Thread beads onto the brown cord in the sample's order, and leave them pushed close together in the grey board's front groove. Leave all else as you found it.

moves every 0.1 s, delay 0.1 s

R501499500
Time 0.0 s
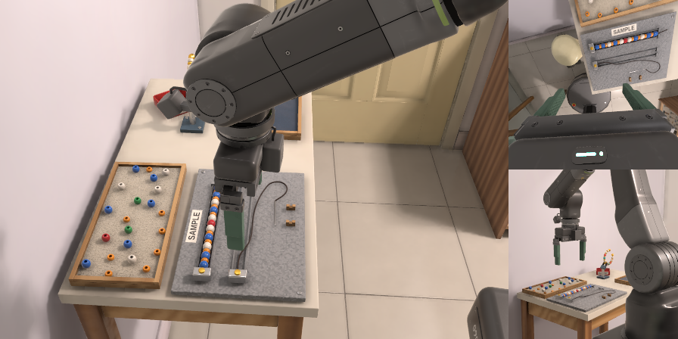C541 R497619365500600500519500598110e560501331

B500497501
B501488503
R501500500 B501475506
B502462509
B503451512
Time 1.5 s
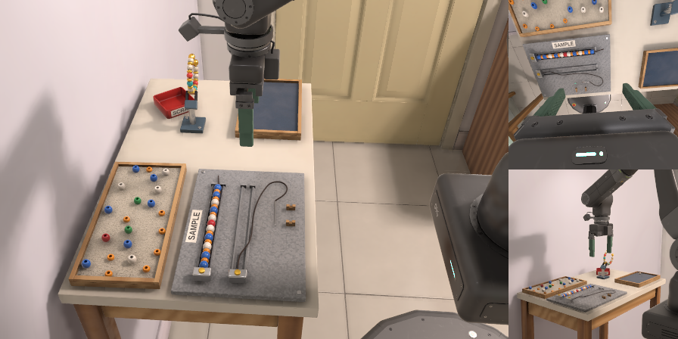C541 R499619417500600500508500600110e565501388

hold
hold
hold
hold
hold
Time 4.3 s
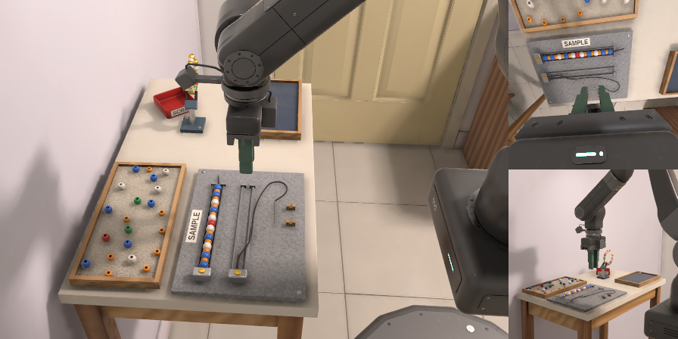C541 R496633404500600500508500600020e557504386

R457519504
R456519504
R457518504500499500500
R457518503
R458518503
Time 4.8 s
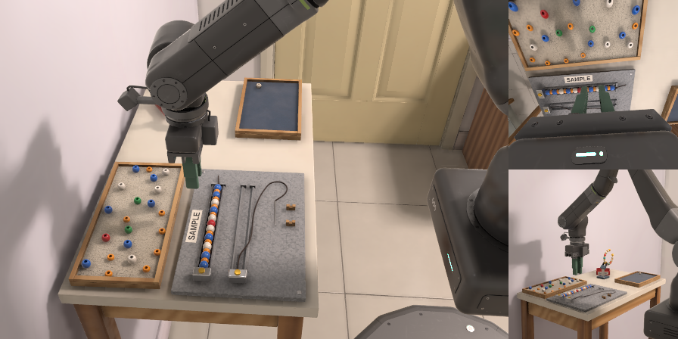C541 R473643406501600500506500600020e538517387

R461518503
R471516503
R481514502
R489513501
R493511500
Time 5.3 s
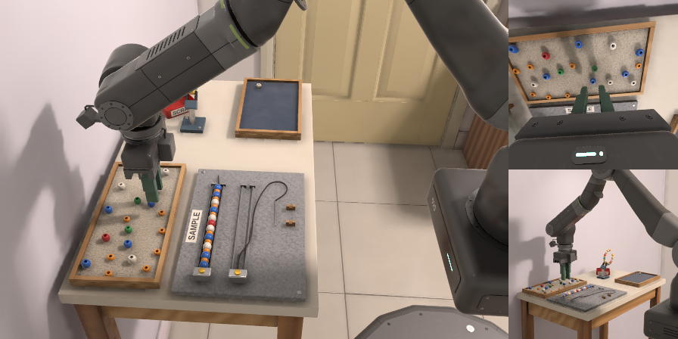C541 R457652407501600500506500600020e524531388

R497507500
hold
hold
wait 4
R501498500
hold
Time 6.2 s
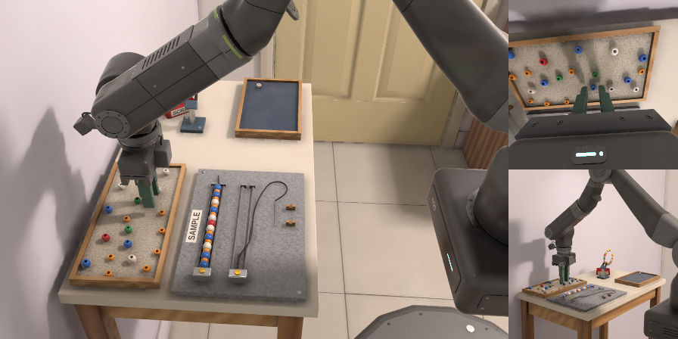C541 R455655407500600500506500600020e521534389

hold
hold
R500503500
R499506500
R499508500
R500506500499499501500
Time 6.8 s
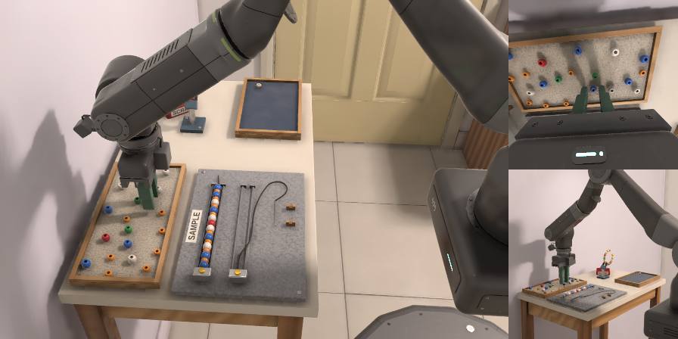C541 R455656407500600500506500600020e521535389

R500503500
R501501500500500500500
R501500500
R501499500500500500489
hold
hold
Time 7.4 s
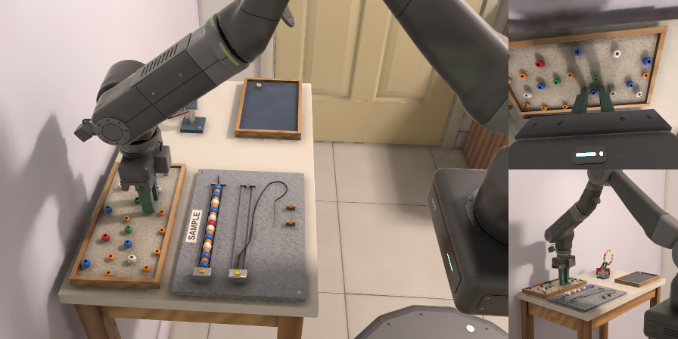C541 R455658407500600500505500600020e520536389

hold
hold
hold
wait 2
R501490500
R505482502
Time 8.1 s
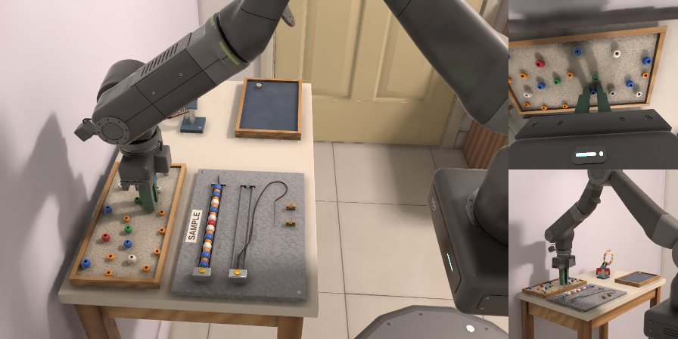C541 R455658407500600500505500600013e520536389

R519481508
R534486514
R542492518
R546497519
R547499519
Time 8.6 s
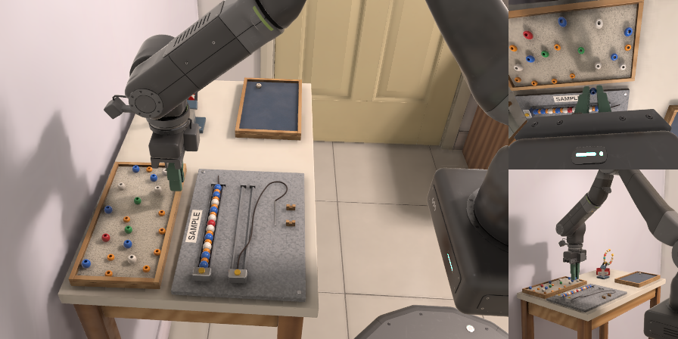C541 R469651414500600499505501600013e529526392

R547499519
R547499520
R546499520
R544499518
R540499516
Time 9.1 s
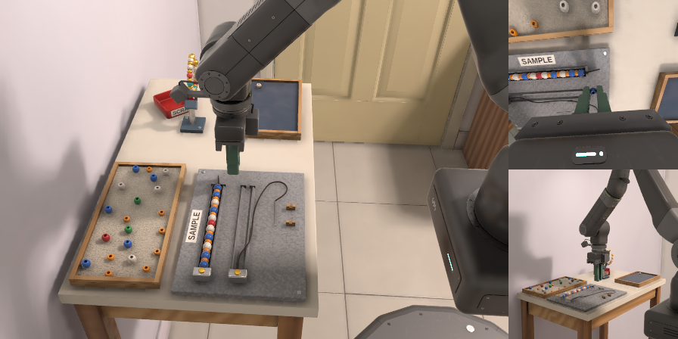C541 R494650424500600499505501600013e539517398

R529502512
R518507507
R508510503501500500500
R503511500
R501511499
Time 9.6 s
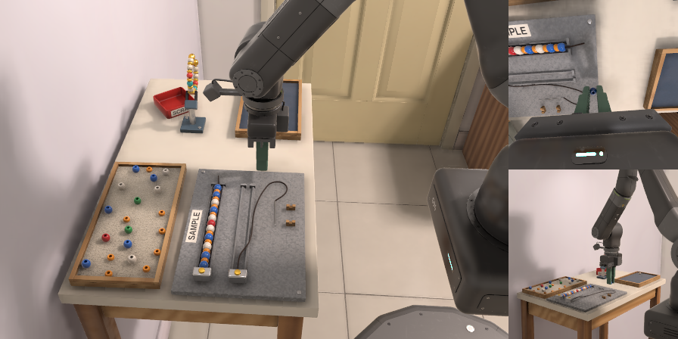C541 R504654428500600500505500600013e543514402

R501510500
R501506500
hold
hold
hold
R500501499
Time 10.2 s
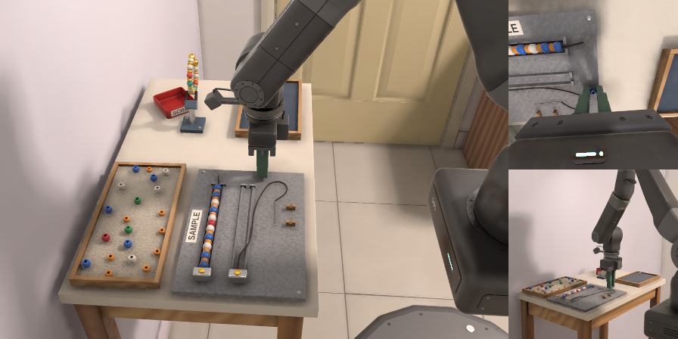C541 R505657428500600500505500600013e540517402

R499503499500500500510
R500502499500500500505
R501500500
hold
hold
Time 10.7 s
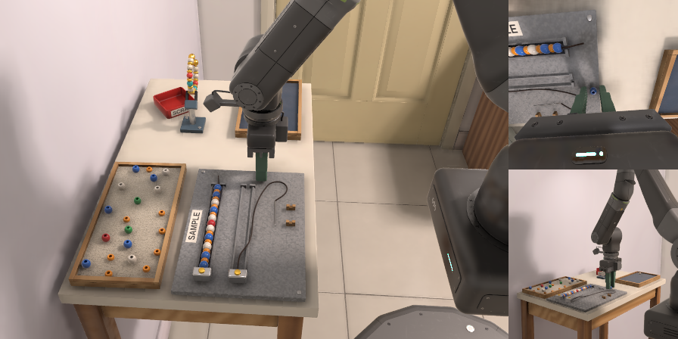C541 R504658428500600500505500600023e539518402

hold
hold
hold
R501488499
R498478498
R486477490
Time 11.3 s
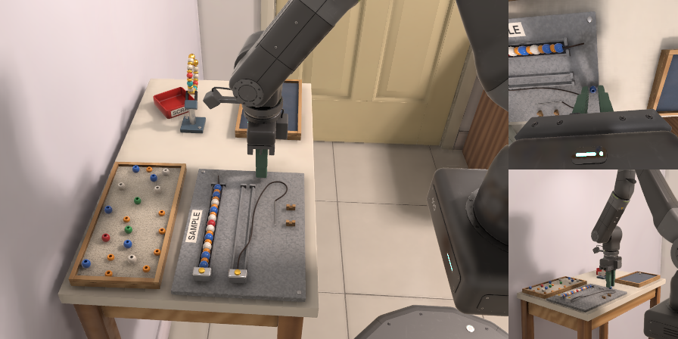C541 R504655428500600500506500600018e540517402

R471484480
R460492473
R456497471
R454499471
R454499471
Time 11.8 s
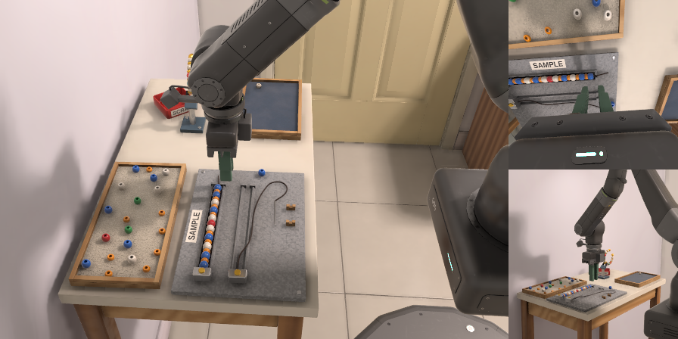C541 R486649417500600500505500600018e539517395

R455499470
R457500471499500500500
R465503478
R474507486
R484511493
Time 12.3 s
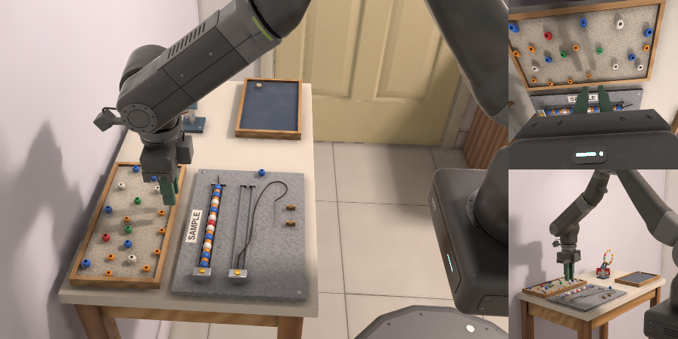C541 R464650403501600500506500600018e528526387

R490512497
R496508500
hold
hold
hold
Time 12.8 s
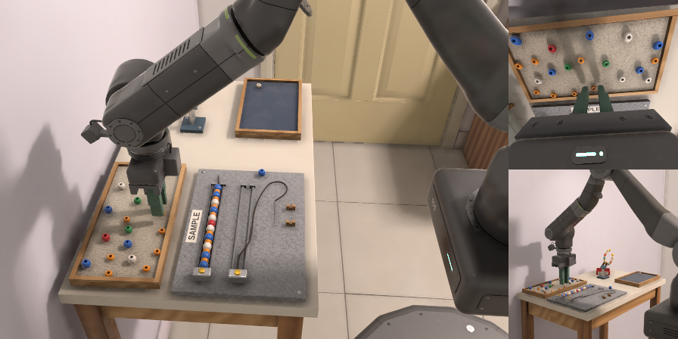C541 R460655402500600500506500600018e524531386

R501503500
R501507500
R501509500
R502508501
hold
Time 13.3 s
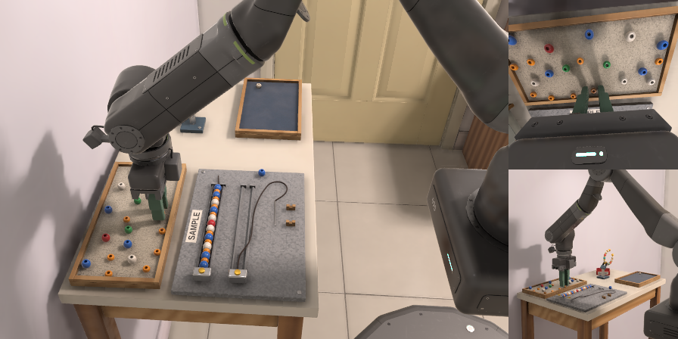C541 R460658402500600500506500600018e523532386

R501501500
hold
R500499500500500500491
R501499500
hold
hold
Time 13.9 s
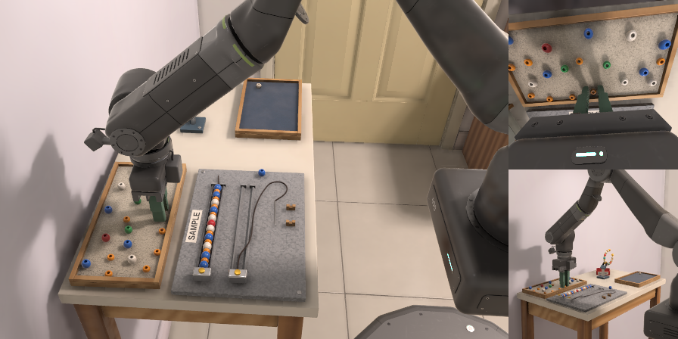C541 R460659402500600500506500600011e522533386

hold
hold
R501499500500500501497
hold
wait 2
R502488501
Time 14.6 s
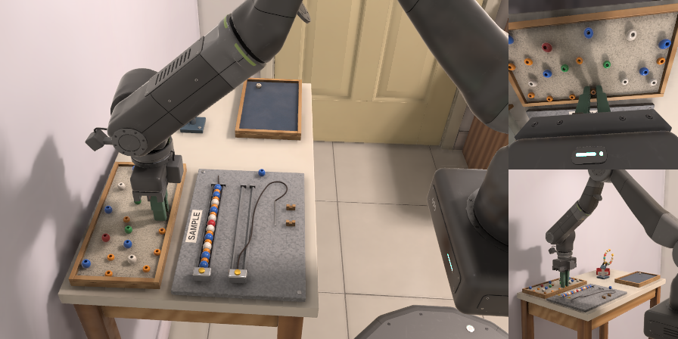C541 R460658402500600500506500600011e522533386

R506479504
R522480513
R538488522
R547493528501500499500
R549497529
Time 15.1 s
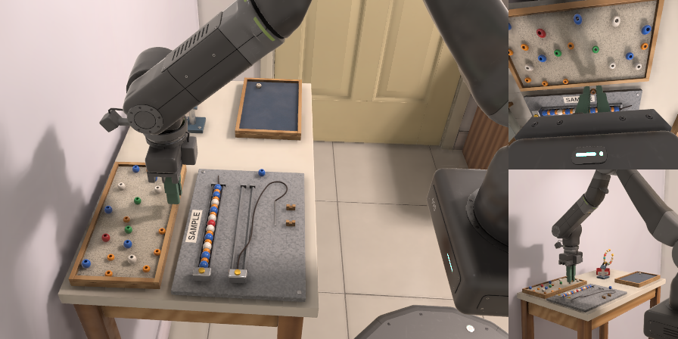C541 R468652407499600500506500600011e529525389

R549499529
R549498529
R548498528500500500500
R544498525
R533502519
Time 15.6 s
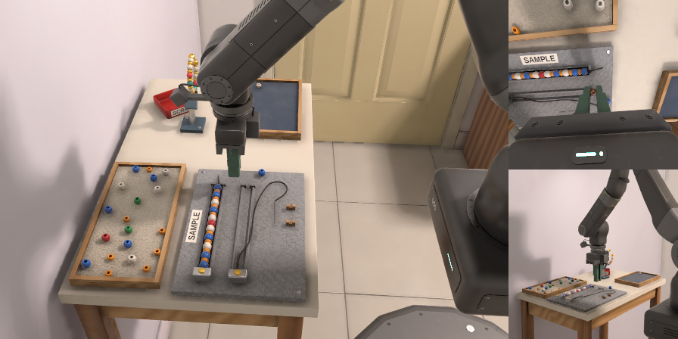C541 R494651422500600500506500600011e541516397

R521506512
R510510505
R504510501
R502507500
hold
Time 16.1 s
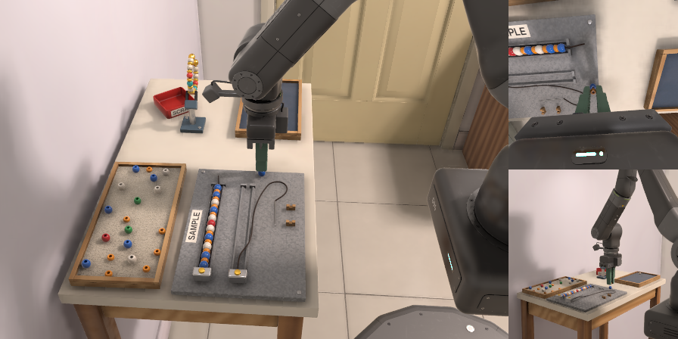C541 R504654428500600500506500600011e542515402

hold
hold
R500501499
R500503499500500500509
R500503499
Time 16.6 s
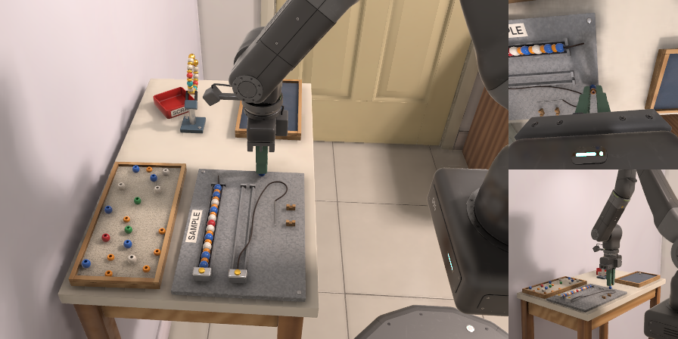C541 R504655428500600500506500600011e541516402

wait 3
R501499500
hold
hold
R501489499
R497479499500499500500
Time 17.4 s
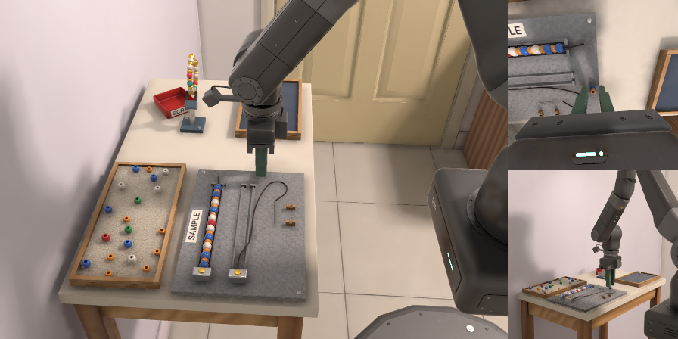C541 R504656428500600500506500600020e541516402

R481480498500497500500
R463488497500494500500
R452496496500492500500
R449499496500492500500
R448500495500492500500
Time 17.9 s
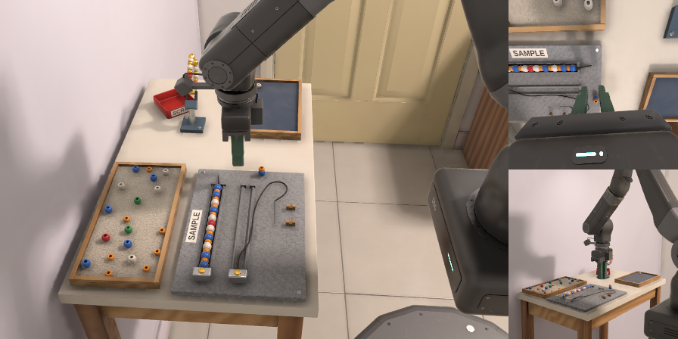C541 R491649427500600500498500600020e540517400

R447500495500492501500
R448501495500492501500
R451502496500492501500
R461504496500494501500
R472507497500496501500
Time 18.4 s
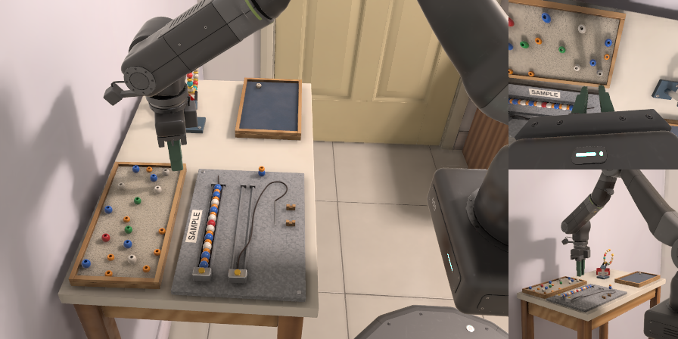C541 R463649425500600500483500599020e526529398

R483510498
R490512498
R496508499500500500500
hold
hold
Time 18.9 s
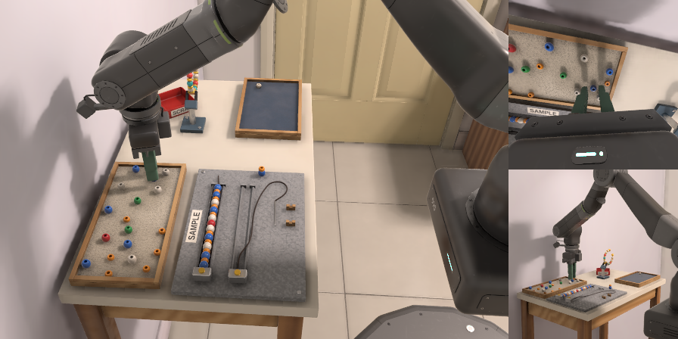C541 R453655424500600500479500598020e520537398

hold
R501503499
R501507499
R501509500
R501507500
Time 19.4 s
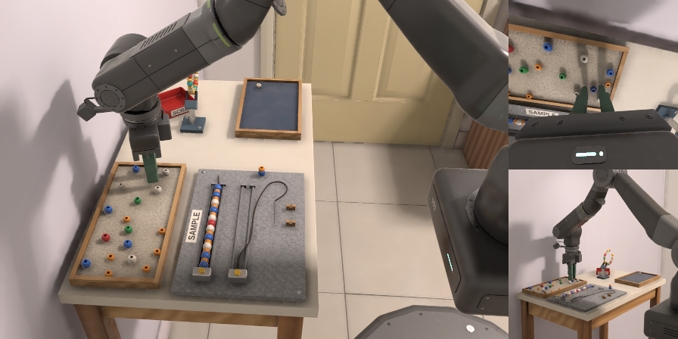C541 R453656424500600500479500598020e519538398

R501504500
hold
hold
R501499500500500500490
hold
hold
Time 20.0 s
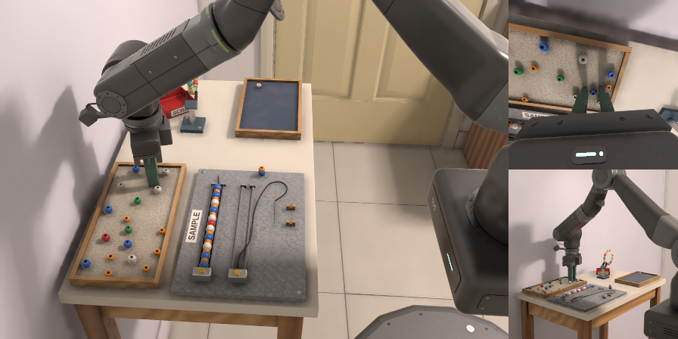C541 R453658424500600500479500598020e519539398

hold
hold
hold
R503489500500501501496
R508479500500504501500
R524479502500513500500
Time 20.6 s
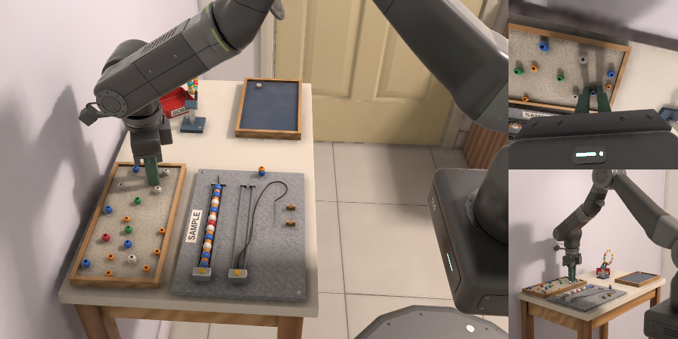C541 R453657424500600500480500598013e519538398

R541487503500522499500
R550493504500527500500
R552496504500529500500
R553498504499530500500
R553498504499530500500
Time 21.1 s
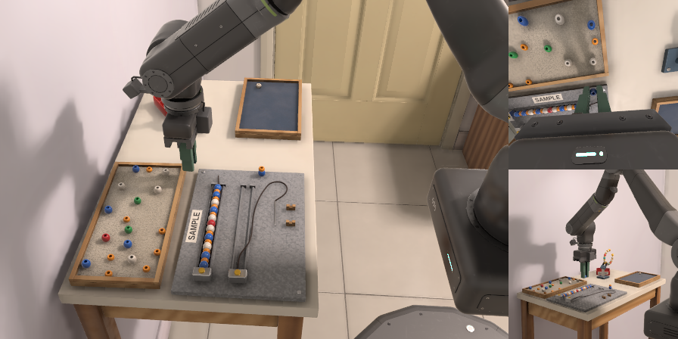C541 R474651426499600500519500598013e531524399

R552498504500529499500
R550498504500528499500
R542500503500523500500
R531502503500517500500
R518506501500510499500
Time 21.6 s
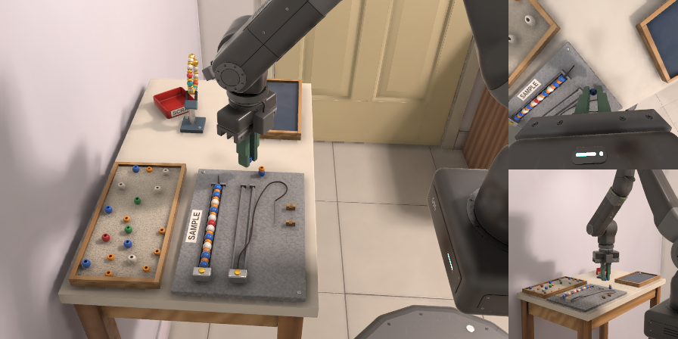C541 R500650428499600500565501576013e543514401

R508509500
hold
R501502500
hold
hold
R501501499
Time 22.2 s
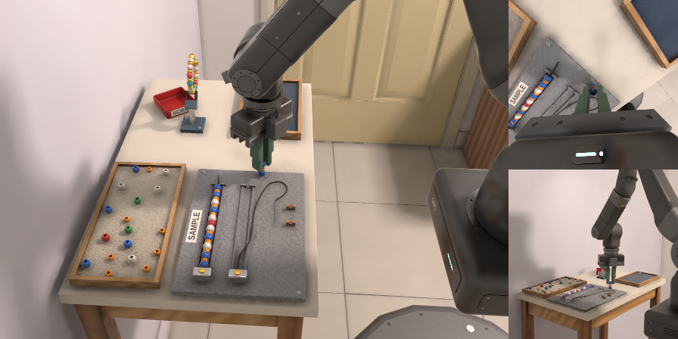C541 R504653428500600500571500570013e543515402

R501502499501500501510
R501502500501501501506
R501500500500500500500
hold
R501500499500500500500
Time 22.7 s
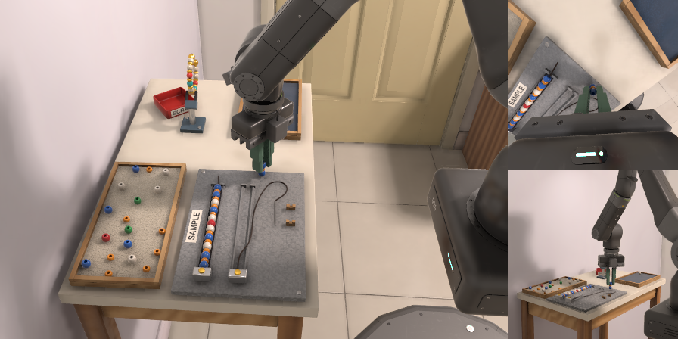C541 R504654428499600500571500570013e542515402

hold
hold
R500499500
hold
hold
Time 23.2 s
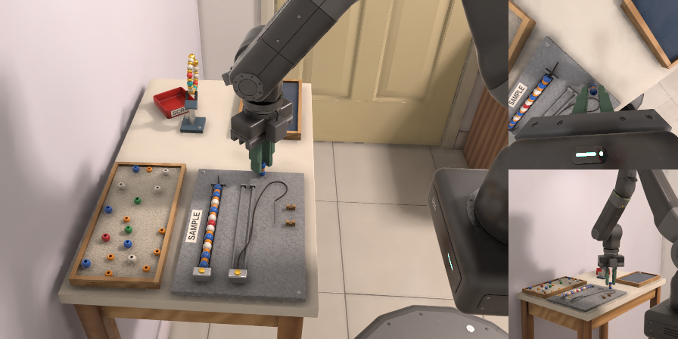C541 R504654428500600500571500570019e542515402

hold
R501490499
R502481498499501500500
R503478493495506498500
R504482488490512496490
R504491484487516495500
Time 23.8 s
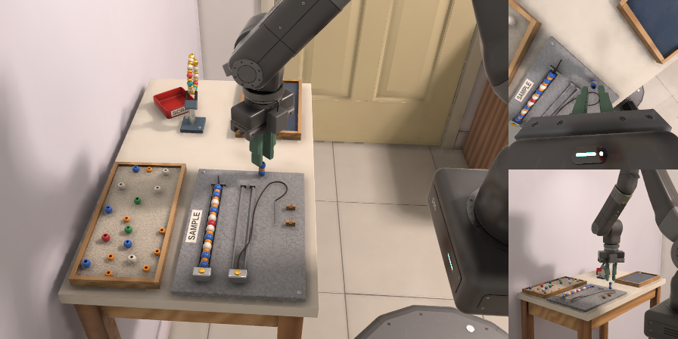C541 R505648427501600497574501568019e547512401

R505498481485519494500
R505501480483520493500
R506501480483520493500
R506501480483519494500
R506502480484519494500
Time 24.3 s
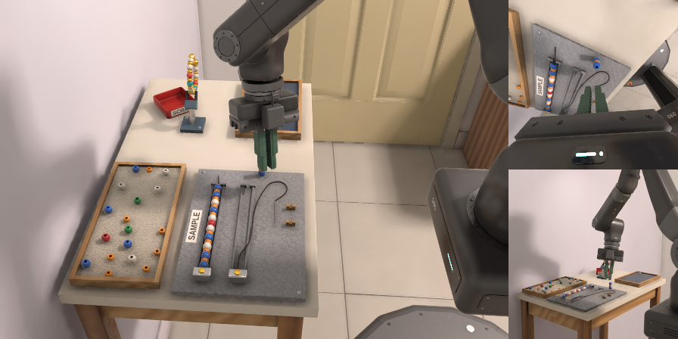C541 R507647417506595469592507538007e546513406

R505502481484520494500
R506504482483519493500
R505509485483516494500
R504514489483512496500
R503516494486507498500
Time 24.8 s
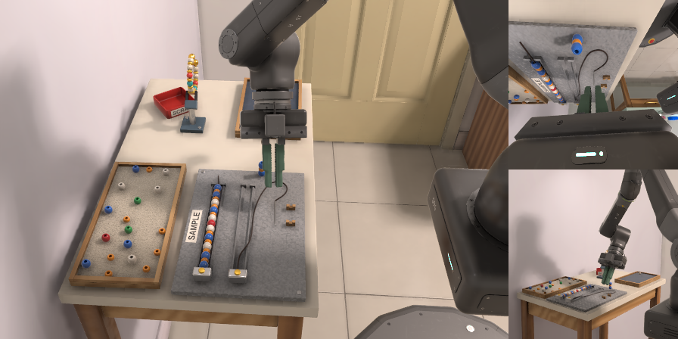C541 R509649408500581441600502503007e542519414

R502515498491502500500
R501509499496500500500
R501503499
R501500499500500500500
hold
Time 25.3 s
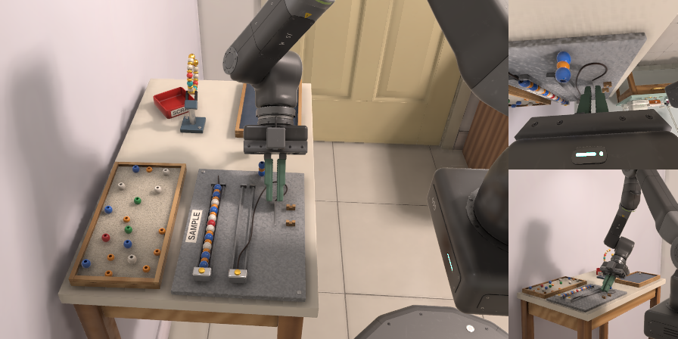C541 R509655406498571429600500496007e536527422

hold
R501502500
R502504499
R502505499
R501504499
hold
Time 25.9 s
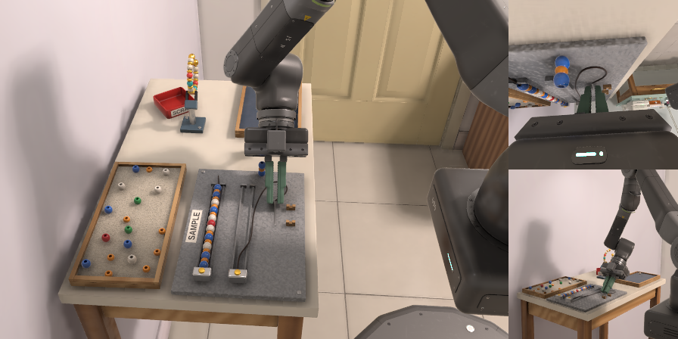C541 R510657406498571429600500496007e535528422

R501501499
R501501499500499500493
hold
hold
hold
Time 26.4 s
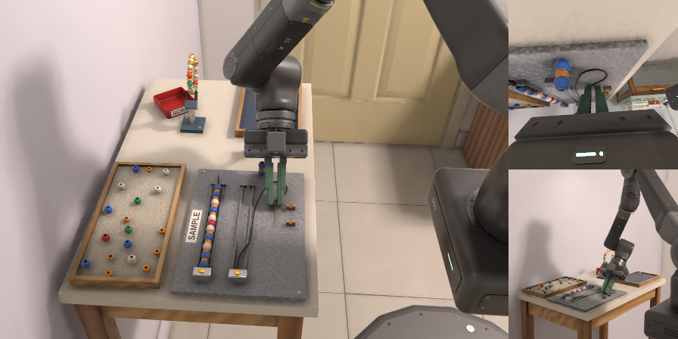C541 R510657406498571429600500497005e535528422

hold
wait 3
R502491499502497503500
R503481500504494507500
R503476501507489512500
R502478502509484515500
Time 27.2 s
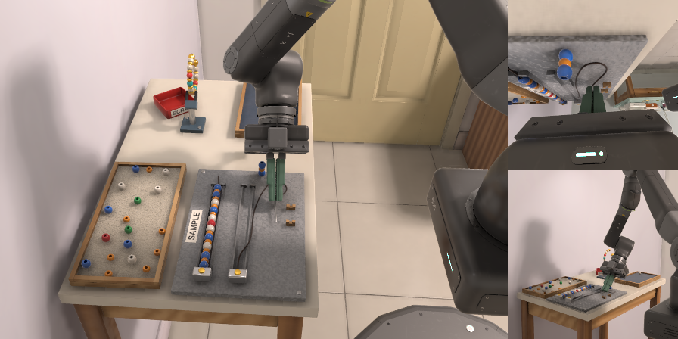C541 R510654406498572431600505501001e538525420

R502481504510482517500
R502483505510481518500
R502484505511481519500
R502484505511481519500
R502485506511481519500
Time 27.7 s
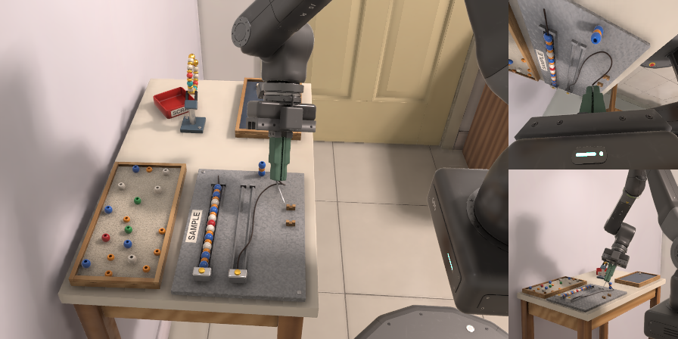C541 R511644409493583444588531536001e549513412

R501487507511481519500
R500490507511481518500
R500493508510481518500
R499496510510482519500
R499498511511482519500
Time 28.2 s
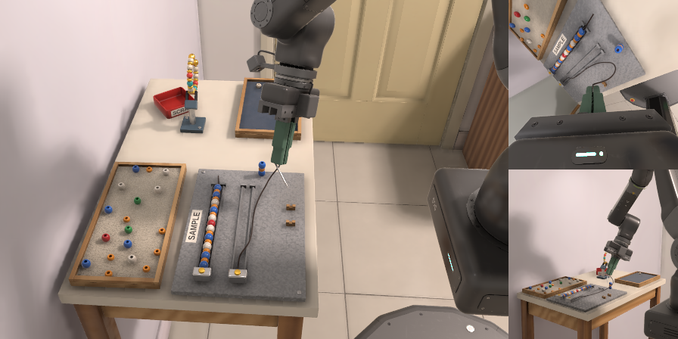C541 R511638413481588457555546570001e559506407

R499499511511481519500
R498499512511481519500
R497500512511481519500
R497500512511481519500
R496499511511481518500
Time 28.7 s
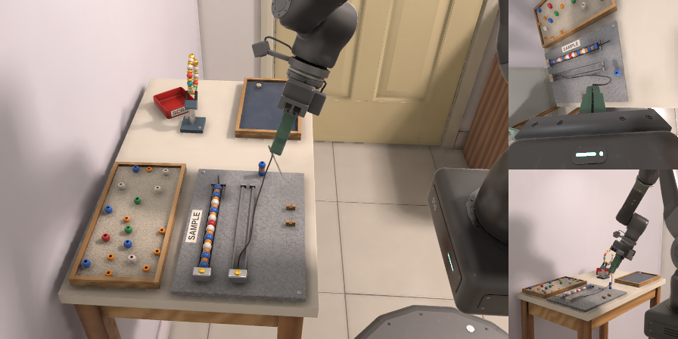C541 R510638419464586465511541590001e564504409

R496499511511481518500
R496499511511481519500
R496498512511481519500
R496498511510481518500
R496499510509483517500
